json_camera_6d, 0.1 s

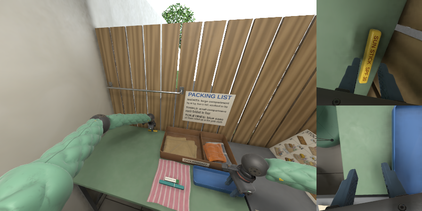R 371 430 545, -17 87 46, 7 -46 89, 42. L -62 266 1190, 8 69 72, 14 -72 68, 32. Base. Camera 822, 0 -89 -46
{"right": {"position": [0.371, 0.430, 0.545], "rotation": [-0.982, -0.188, -0.016, 0.073, -0.459, 0.885], "gripper": 0.042}, "left": {"position": [-0.062, 0.266, 1.190], "rotation": [-0.986, -0.043, 0.158, 0.141, -0.720, 0.680], "gripper": 0.032}, "base": [0.000, 0.000, 0.000]}

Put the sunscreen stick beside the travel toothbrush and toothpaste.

{"right": {"position": [0.372, 0.430, 0.545], "rotation": [-0.982, -0.188, -0.016, 0.073, -0.459, 0.885], "gripper": 0.042}, "left": {"position": [-0.062, 0.269, 1.194], "rotation": [-0.987, -0.041, 0.155, 0.137, -0.714, 0.686], "gripper": 0.029}, "base": [0.000, 0.000, 0.000]}
